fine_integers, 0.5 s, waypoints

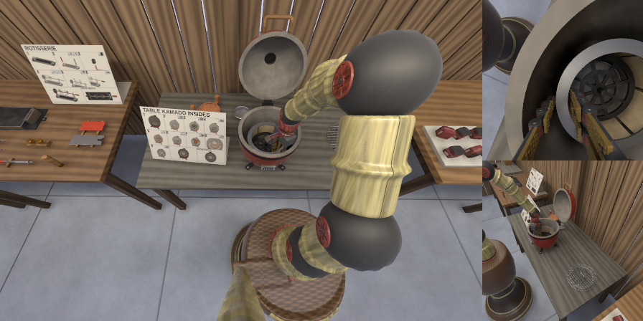R 470 -22 155, 0 0 -100, 91 41 0, 31. Base. Camera 40 187 940, 45 -3 -89, -6 -100 0
46999,-2207,15494,16982,26376,25,3122,0,0,0

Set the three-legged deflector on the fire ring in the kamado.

48293,-979,22950,16984,26380,7,3073,2,0,-1
